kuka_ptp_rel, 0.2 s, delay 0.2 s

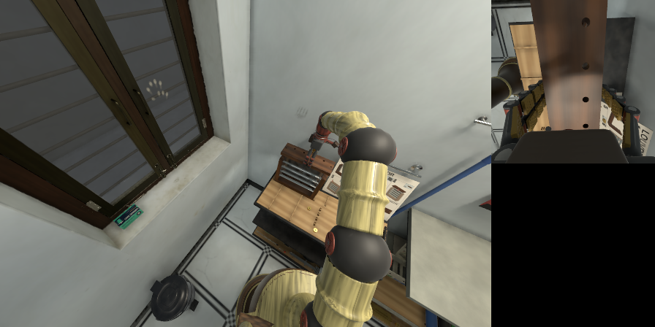R joints 2 42 10 69 0 59 -72, 766 -22 322, 0 0 -100, 94 -35 0, 100. Torso joints 401. Base. Camera 58 208 1058, 62 14 -77, 22 -97 0

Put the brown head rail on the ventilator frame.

PTP_REL {A1 0.01, A2 -0.12, A3 0.06, A4 0.16, A5 0.00, A6 -0.12, A7 -0.01}
GRIP(84.9)
